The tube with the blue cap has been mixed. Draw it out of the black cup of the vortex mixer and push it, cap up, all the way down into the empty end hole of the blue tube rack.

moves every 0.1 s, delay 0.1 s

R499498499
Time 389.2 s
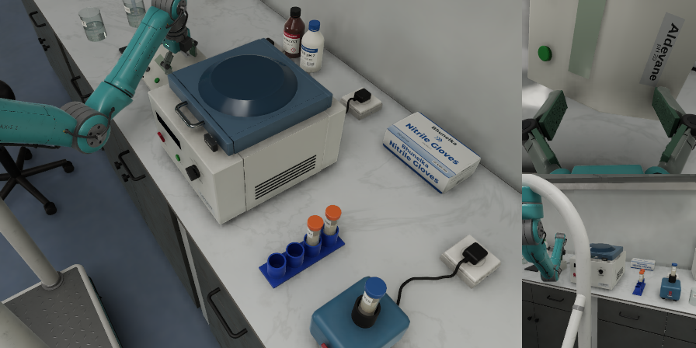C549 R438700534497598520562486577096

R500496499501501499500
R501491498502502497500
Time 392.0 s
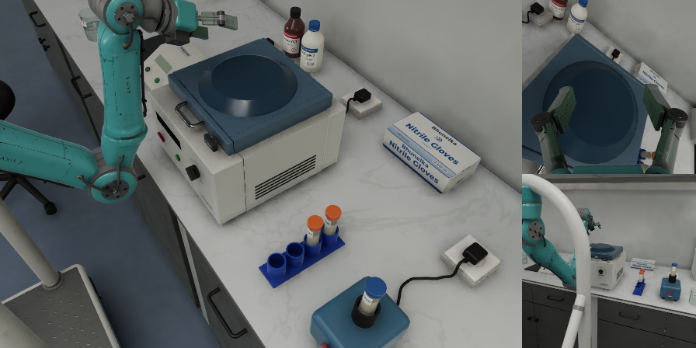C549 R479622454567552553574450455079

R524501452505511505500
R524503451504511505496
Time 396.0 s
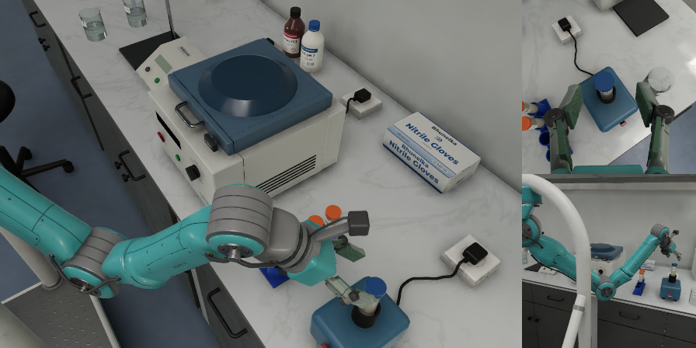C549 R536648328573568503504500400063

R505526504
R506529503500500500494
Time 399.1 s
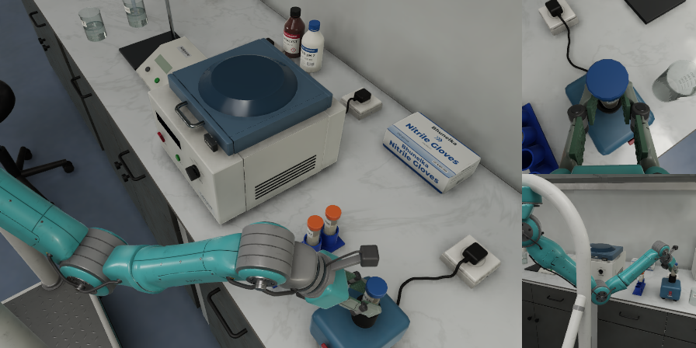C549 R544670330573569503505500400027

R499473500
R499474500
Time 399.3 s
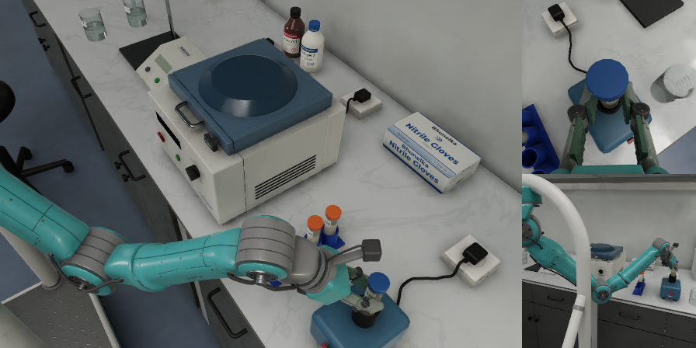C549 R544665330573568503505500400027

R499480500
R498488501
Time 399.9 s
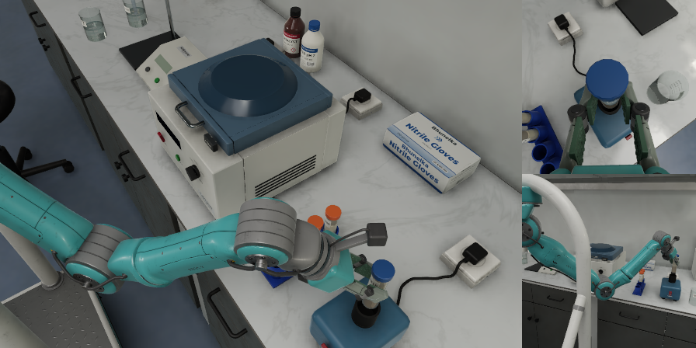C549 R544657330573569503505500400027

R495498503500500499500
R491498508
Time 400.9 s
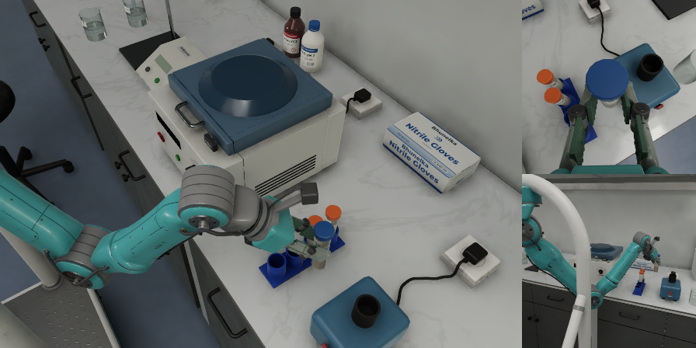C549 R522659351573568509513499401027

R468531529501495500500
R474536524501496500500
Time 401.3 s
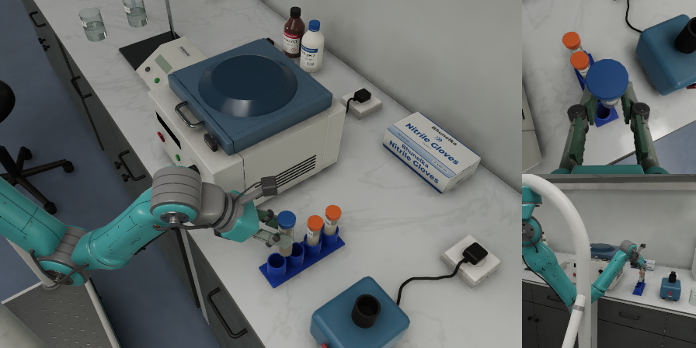C549 R508673363572568515520500402027

R495522504500499500490
R497513501500499501490
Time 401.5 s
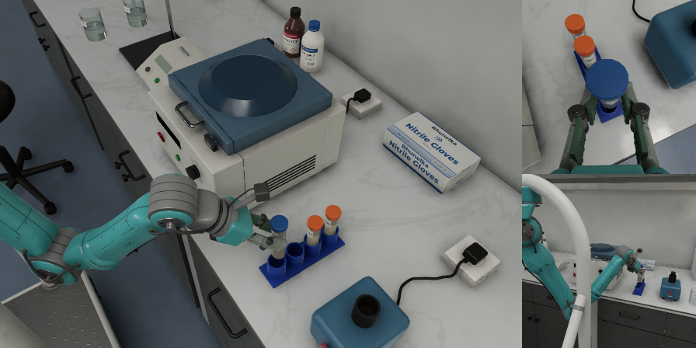C549 R506680365572568515521500402027

R498505500
R499501499500500500500
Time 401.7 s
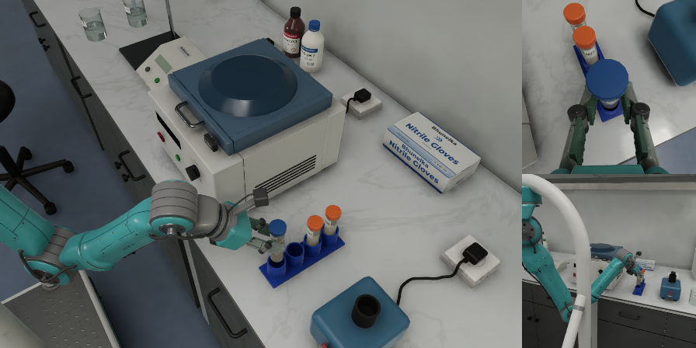C549 R506683366571568516521500402027

hold
hold
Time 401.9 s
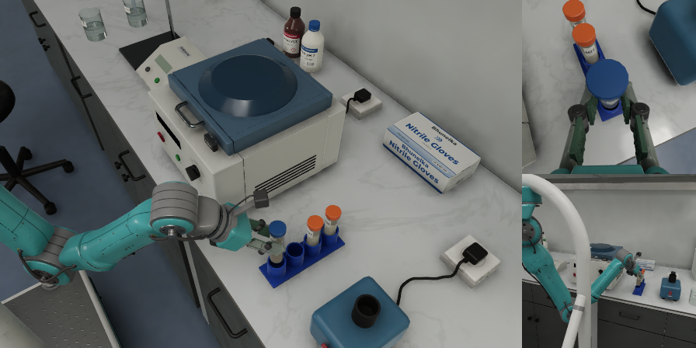C549 R506684366571568516522500402027

hold
R499498500
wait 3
R499502500
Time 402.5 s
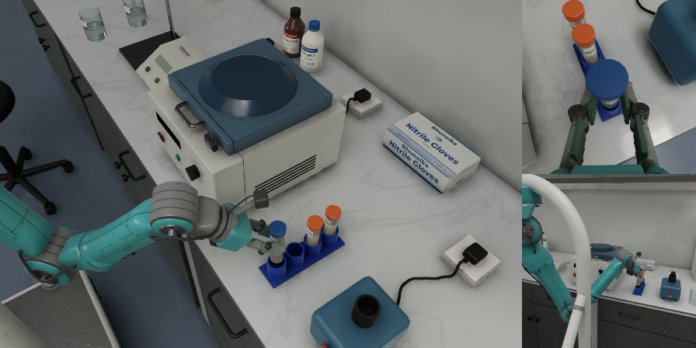C549 R506684366571568516521500402026

R499505501
R499507501
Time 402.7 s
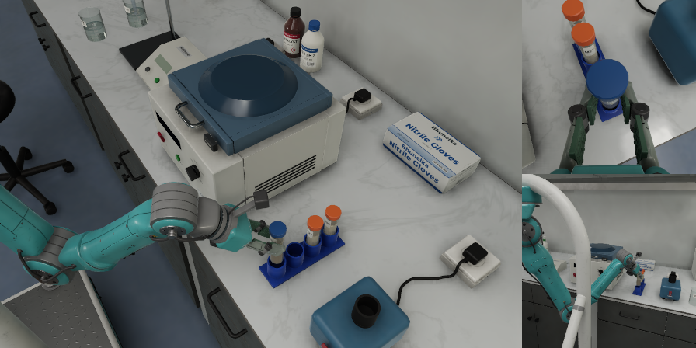C549 R506685366571568516521500402026

R499509500
R499511499
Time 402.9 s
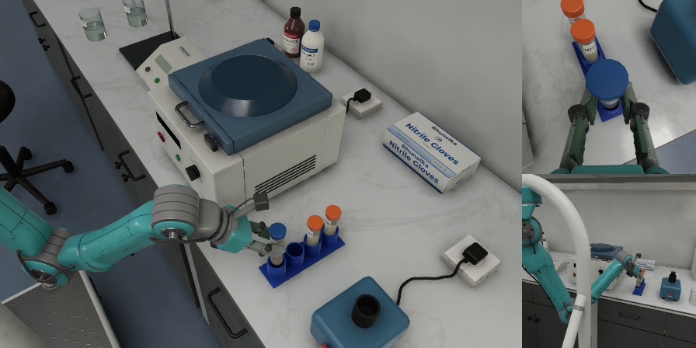C549 R506686366571568516522500402026

R499513499
R499516500
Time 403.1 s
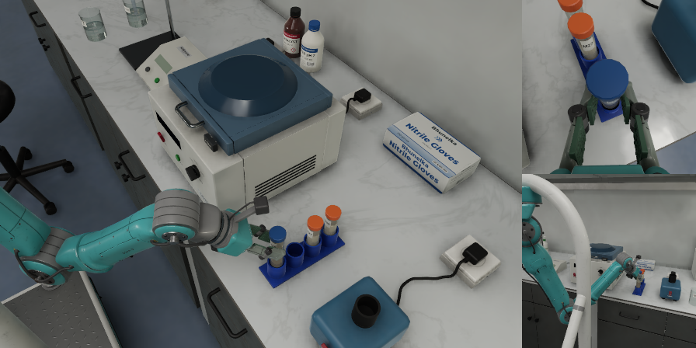C549 R506689366571568516522500402026

R499519500
R499520500
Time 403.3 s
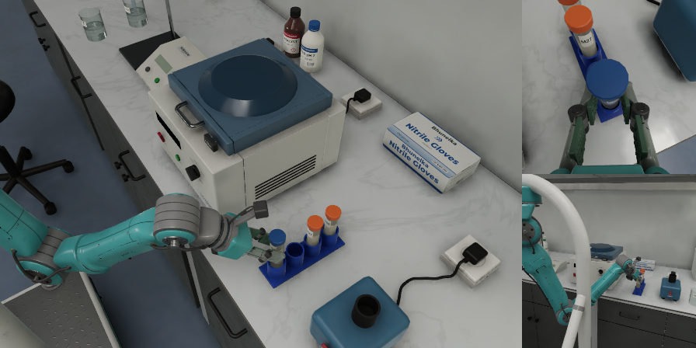C549 R506692366572568516521500402026

R499520500
R499516500
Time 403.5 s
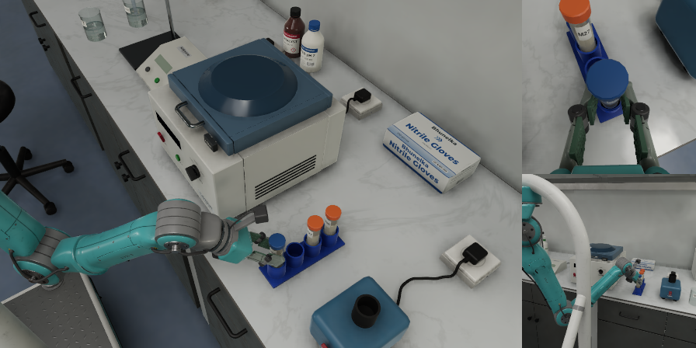C549 R506696366572568516522500402026

R499511500
R499507499
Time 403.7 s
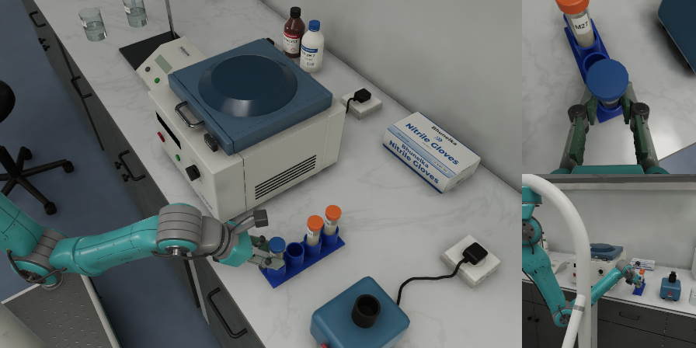C549 R506698366572568516522500402027

hold
hold
R499504500
R499501500500500501521
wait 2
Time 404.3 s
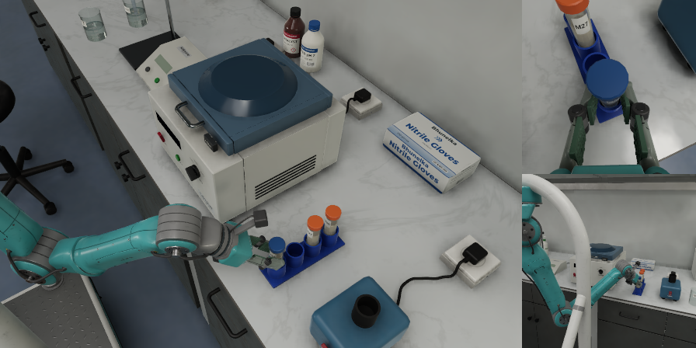C549 R506698366572568516522500402026

hold
hold
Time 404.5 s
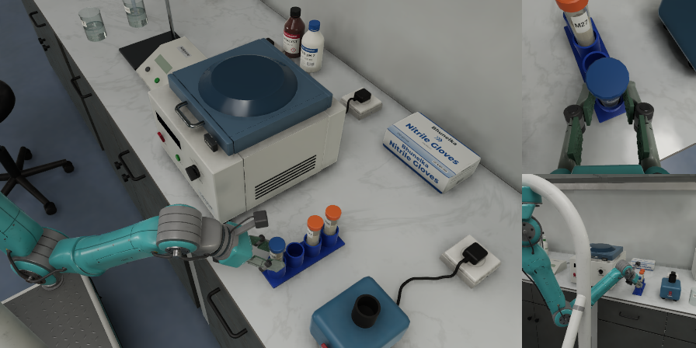C549 R506699366572568516522500402041

hold
R499498499
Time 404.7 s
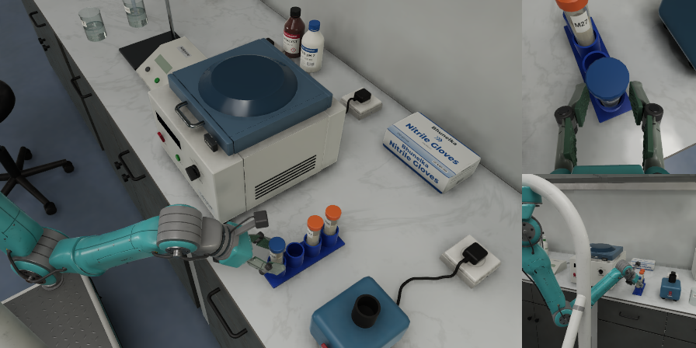C549 R506699366571568516522500402048

R496495499
R492491498500500500516
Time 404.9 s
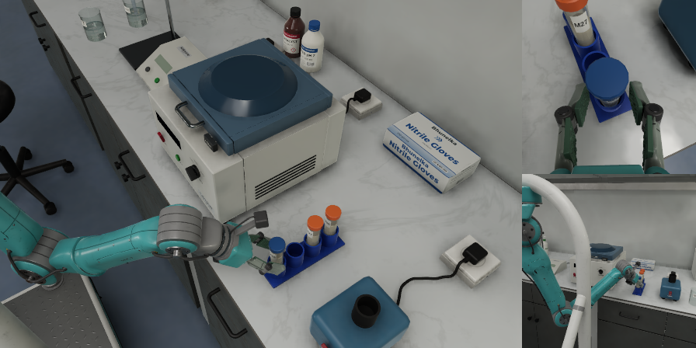C549 R505699366571568516522500402048

R487484497
R481477496500500500532
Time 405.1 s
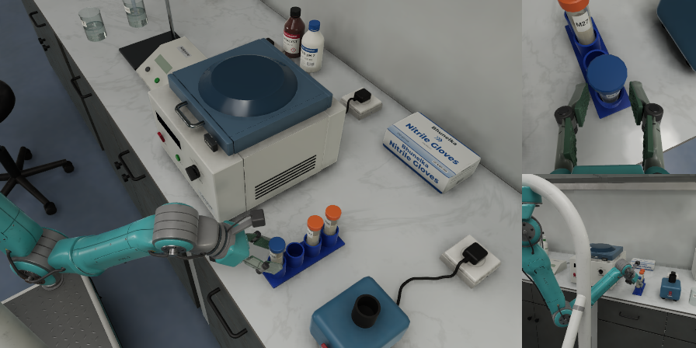C549 R503697365571568516522500402048

R476470495
R474466494500500500540
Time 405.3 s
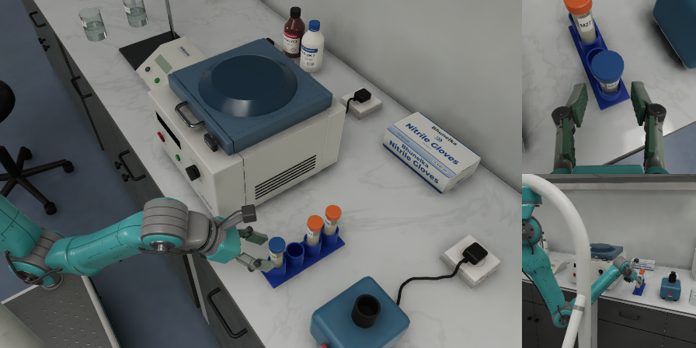C549 R499691365571568516521500402058

R476467495500500500529
R481472496
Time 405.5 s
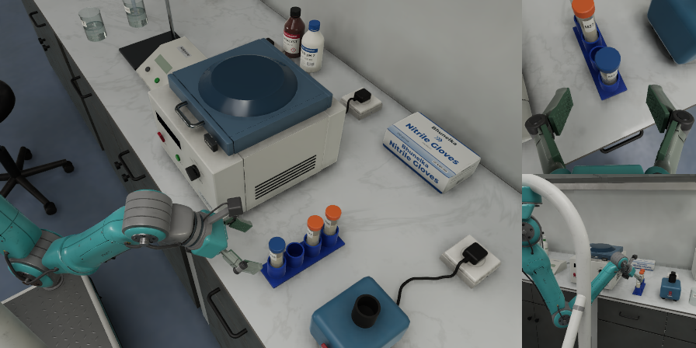C549 R493684363572568516521500402094

R487480497
R492487498
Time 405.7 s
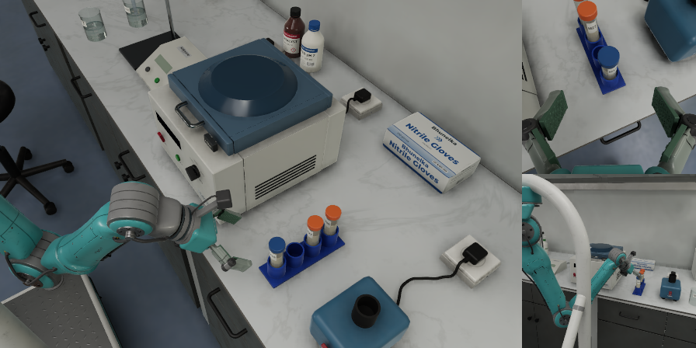C549 R490678363572568516521500402095

R496494499
hold
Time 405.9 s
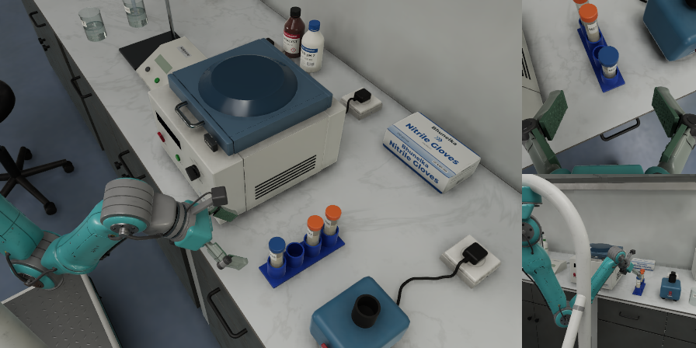C549 R489676362571568516521500402095

hold
hold
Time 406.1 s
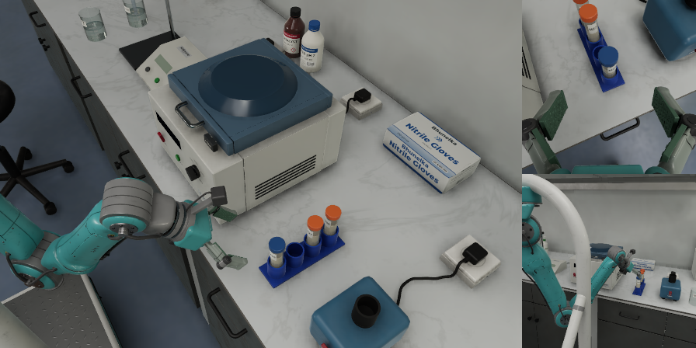C549 R489676362571568516521500402095

hold
hold
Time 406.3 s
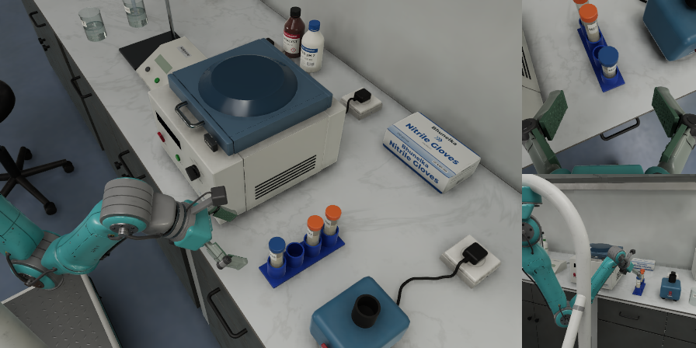C549 R489677362571568516521500402095

hold
hold
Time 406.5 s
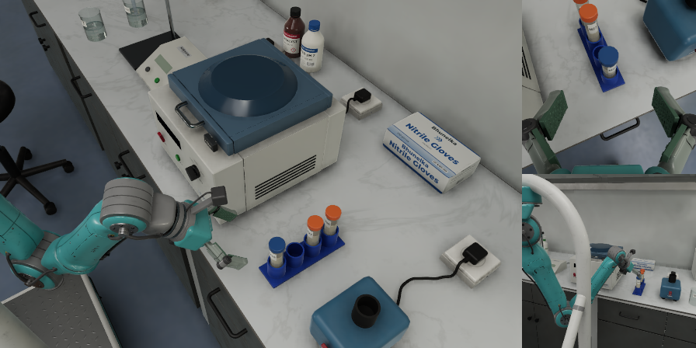C549 R489677362571568516521500402095

hold
hold
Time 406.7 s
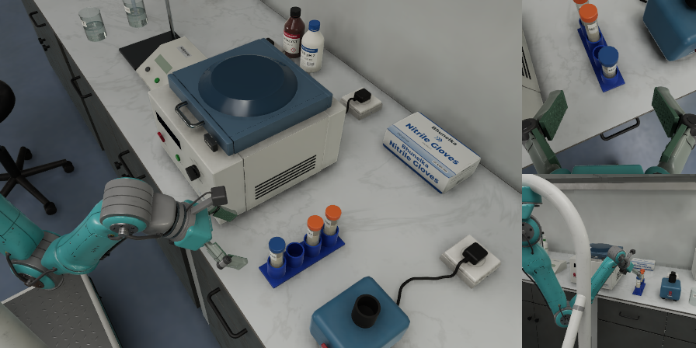C549 R489677362571568516521500402095

done
